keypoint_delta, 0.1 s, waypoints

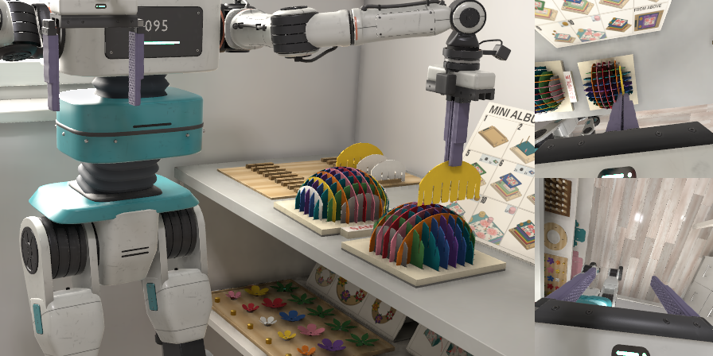R -268 247 1426, 0 100 0, -83 0 -56, 128. L 357 356 1592, 1 100 0, 52 -1 -86, 1. Base. Camera 573, 1 25 97, 100 -4 0

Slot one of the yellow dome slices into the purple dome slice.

L501555500498500504502500496 B500500500
